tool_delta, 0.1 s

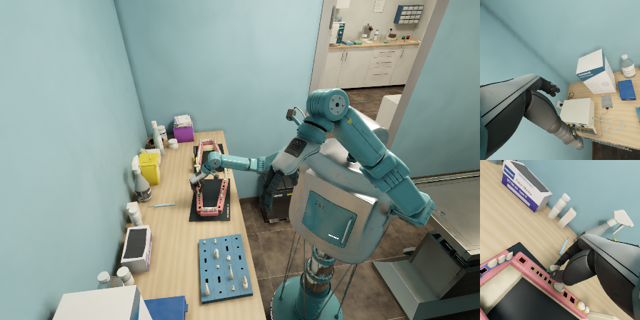R -240 984 1070, 0 100 0, -99 0 -15, 1, tips 15 36 125, 16 59 126, 6 45 65. L 94 415 446, -5 100 -5, 68 8 73, 96, tips 15 12 123, 21 -106 124, 4 -106 125. Base. Camera 1108, 0 58 81, 100 1 0

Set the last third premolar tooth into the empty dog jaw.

R482500522500499500499t500508498i501493499m500500500 L500500500 B500500500
